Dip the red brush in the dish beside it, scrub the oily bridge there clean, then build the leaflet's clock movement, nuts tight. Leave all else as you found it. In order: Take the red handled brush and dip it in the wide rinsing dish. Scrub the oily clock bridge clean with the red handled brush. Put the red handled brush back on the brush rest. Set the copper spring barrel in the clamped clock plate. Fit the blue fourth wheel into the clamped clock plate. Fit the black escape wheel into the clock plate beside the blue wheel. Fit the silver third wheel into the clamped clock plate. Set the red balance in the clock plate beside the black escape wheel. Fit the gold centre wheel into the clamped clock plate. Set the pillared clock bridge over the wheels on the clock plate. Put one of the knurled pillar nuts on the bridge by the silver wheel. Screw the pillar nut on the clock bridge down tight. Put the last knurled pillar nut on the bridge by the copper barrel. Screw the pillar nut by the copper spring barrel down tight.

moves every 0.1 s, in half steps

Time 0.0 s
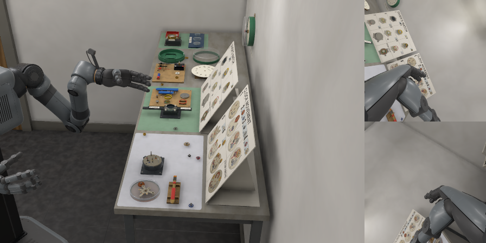C533 R386705506578483560561502421096t517487622i529606624m506607625r482607621e265765523 L460682596559488420421473445096t517513622i529394624m506393625r482393621e386761653

hold
R500496500 L500496500
R500486500e500488500 L500486500e500488500
R500474500e499472501 L500474500e499474501
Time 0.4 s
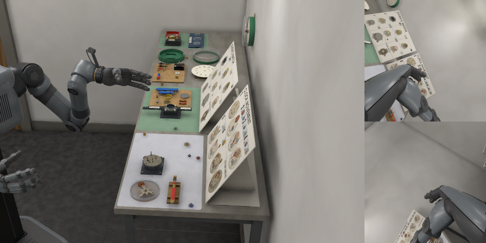C533 R386702506578483560561502421096t517487622i529606624m506607625r482607621e265764522 L461680596559488420421473445096t517513622i529394624m506393625r482393621e387760652

R499462501e499462501 L499462501e499462501
R499454501e500458497 L499454501e504456499
R500448500e503456492 L500446500e509452495
R500454500e502456496 L500452500e504456496
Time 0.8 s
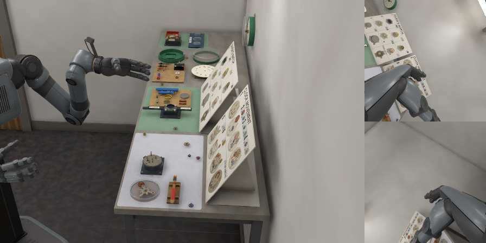C533 R386692506578483560561502421096t517487622i529606624m506607625r482607621e266755521 L460669596559488420421473445096t517513622i529394624m506393625r482393621e388750652

R500458500e500458500 L500460500e500460500
R500460500e500460500 L500462500e499460501
R500458500e500460500 L500458500e500460500
R500458500e500458500 L500458500e500458500
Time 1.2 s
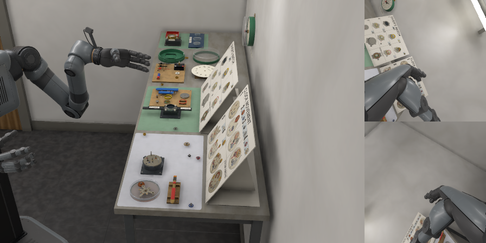C533 R386683506578483560561502421096t517487622i529606624m506607625r482607621e266746521 L460660596559488420421473445096t517513622i529394624m506393625r482393621e388741652

R500458500e500458500 L500460500e499458501
R500460500e499460501 L500460500e499460501
R500460500e500460500 L500458500e500460500
R500460500e500460500 L500458500e500460500
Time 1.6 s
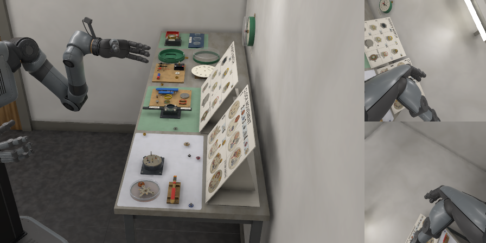C533 R386674506578483560561502421096t517487622i529606624m506607625r482607621e266736521 L461651596559488420421473445096t517513622i529394624m506393625r482393621e388732652

R500460500e500460500 L500460500e499460501
R500460500e500460503 L500462500e497462500
R500464500e498460504 L499466501e494462503
R500474500e495464510 L499474501e487468506
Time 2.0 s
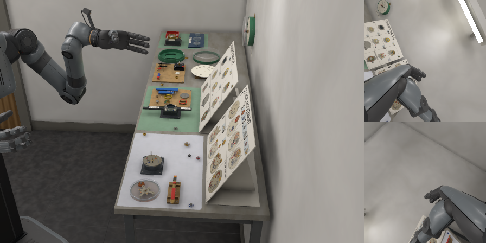C533 R386666506578483560561501421096t517487622i529606624m506607625r482607621e266728522 L460643596559488420421473445096t517513622i529394624m506393625r482393621e388723652

R499486501e497480508 L500486500e491482505
R499496501
hold
hold
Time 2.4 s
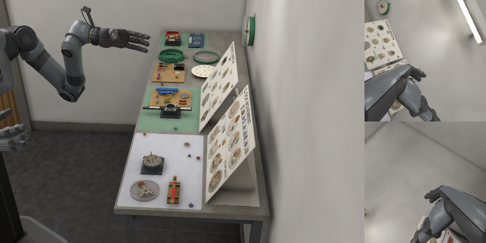C533 R386665506578483560561502421096t517487622i529606624m506607625r482607621e265725523 L461643596559488420421473445096t517513622i529394624m506393625r482393621e386721653

L500498500
hold
B502500504
B508500514
B517500529
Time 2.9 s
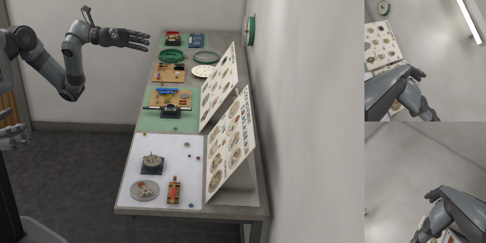C533 R387665507578482561562501421096t517487622i529606624m506607625r482607621e267725521 L461642598560488421422473444096t517513622i529394624m506393625r482393621e387721653

R509502498 L507502499 B525501543
R513504499 L511504501 B532502555
B537502563
B541503568
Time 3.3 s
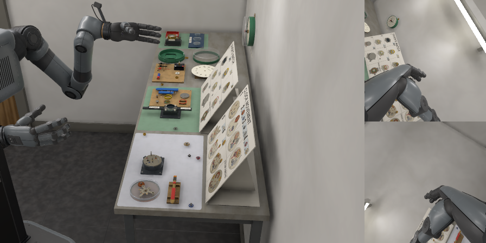C533 R414665515567483572573502432096t517487622i529606624m506607625r482607621e293725510 L472642617572488432431473432096t517513622i529394624m506393625r482393621e390721659

L500500503 B543503572
B544503574
B543503570
B541503566
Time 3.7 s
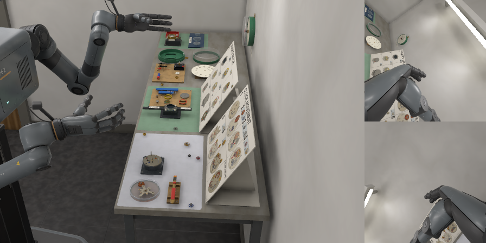C533 R448665533550483585586502450096t517487622i529606623m506607625r482607621e331725502 L483642645585488449448473419096t517513622i529394624m506393625r482393621e393721669

B536502559
L496498501 B530502549
B523501538
L493496498 B515501525
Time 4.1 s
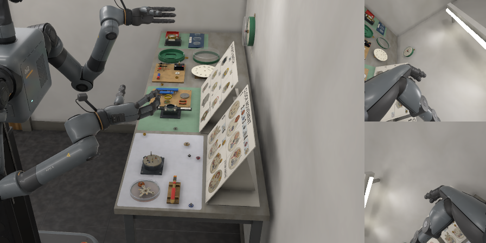C533 R470665551536483592593502464096t517487622i529606623m506607625r482607621e359725501 L487643667592488463461473412096t517513622i529394623m506393625r482393621e394721676

R495498497 B507501510
R493498495 L495496494
hold
hold
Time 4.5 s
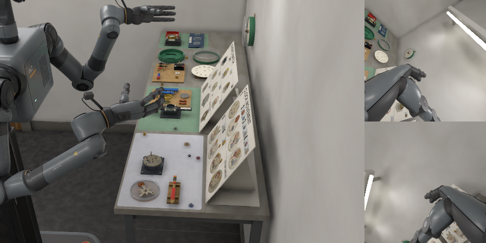C533 R472665552534482592594502466096t517487622i529606623m506607625r482607621e362725501 L487642668593488465463473411096t517513622i529394623m506393625r482393621e394721676

hold
hold
B500500500
Rr500495501
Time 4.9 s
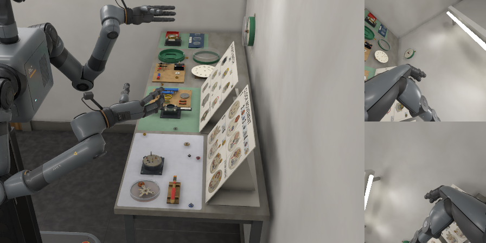C533 R472665552534483592594502466096t517487622i529606624m506607625r482607621e362725501 L487642669593488465463473411096t517513622i529394623m506393625r482393621e394721676

Rr502473499
Rr505441478
Rr504441453
Rr502465449
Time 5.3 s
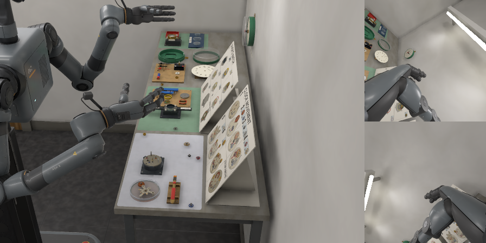C533 R472665552534483592594502466096t517487622i529606623m506607625r487549600e362725501 L487642668593488465463473411096t517513622i529394623m506393625r482393621e394721676

Rr500491467
Rr500499491
Rr500500497
Lt502499500i500499499
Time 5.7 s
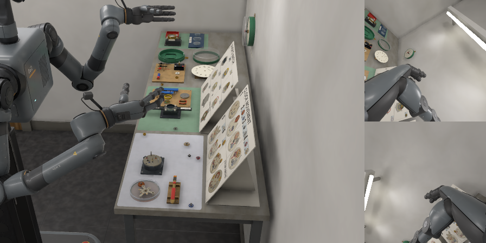C533 R472665552534483592594502466096t517487622i529606623m506607625r487539569e362725501 L487642668593488465463473411096t517513622i529394623m506393625r482393621e394721676

Lt527482503i501490496m500494499r500498500
Lt554453493i502481490m500481496r499489496
Lt557425474i504469478m500471490r498476488
Lt526411456i503473478m500465481r497474484
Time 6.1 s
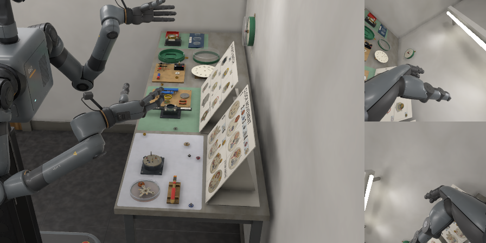C533 R472665552534483592594502466096t517487622i529606623m506607625r487540567e362725501 L487642668593488465463473411080t570471616i531375613m506375621r481381617e394721676

Lt492428459m500477485r498477482
Lt479458475i501493492m500488490r499487488
Lt485484492i500501500m500496496r499493493
Lt494502504i498518516m500514510r500502502
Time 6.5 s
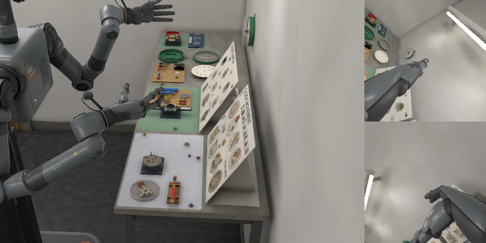C533 R472665552534483592594502466096t517487622i529606623m506607625r487540567e362725501 L487642668593488465463473411029t564400575i533358598m506351605r478358599e394721676

Lt493518512i495549530m500558519r503534519
Lt484531513i492578525m500595494r508581510
Lt472541505i493574510m500585459r508593470
Lt468540495i496546499m500546453r505563450
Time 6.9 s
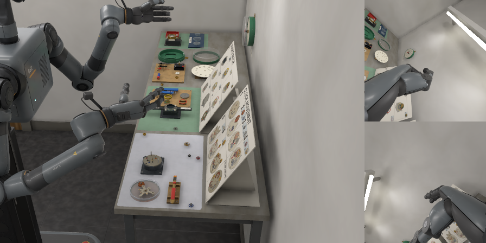C533 R472665552534483592594502466096t517487622i529606623m506607625r487540567e362725501 L487642668593488465463473411000t547428589i525432628m506445604r486438609e394721676

Lt478525493r501522458
Lt488513494i500505499m500501492
Lt491505495i500499501m500500497
Lt491504496i500495502r500500499
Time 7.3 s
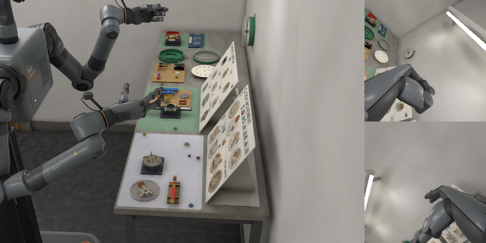C533 R472665552534483592594502466096t517487622i529606623m506607625r487540567e362725501 L487642668593488465463473411000t535453586i523460621m506456576r487460567e394721676

R500498500504500502500 Lt491503495i501492503
R500494500512498505500e500500500 Lt491503496i501491503
R499488501522494507500e501500499 Lt492503495
R500484500533492510500e501500499 Lt495501497i500498501
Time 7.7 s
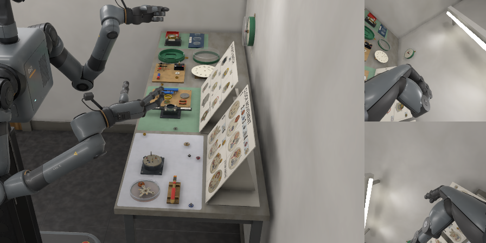C533 R472664552533475591594508468096t517487622i529606623m506607625r487540567e362725501 L487642668593488465463473411000t527456583i523453623m506456575r487460567e394721676

R501480499543490515500e501500501 Lt497501498i500501500
R502478496553488520500e501500501 Lt497500499
R503478492564484523500e501500501 Li500499500
R508482488572482529500e501502501
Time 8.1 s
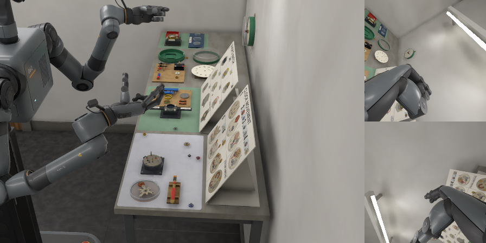C533 R472658551530446579594531485096t517487622i529606624m506607625r487540567e362725501 L487642668593488465463473411000t524457581i523454623m506456575r487460567e394721676

R514486482579480534500e503502503 Lt499499500i500499501
R520494480587478537500e503500503
R525506474594476542500e503500500
R530518473598474546500e503500500
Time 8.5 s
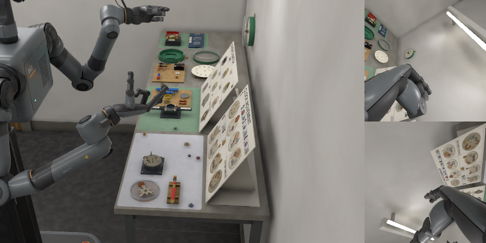C533 R477656545541417539580553529096t517487622i529606623m506607625r487540567e363725502 L487642668593488465463473411000t523456581i524453624m506456575r487460567e394721676

R535534474602472551500e503500500
R539552478606472555500e503500500
R542568484612474558500
R540582491613476560500
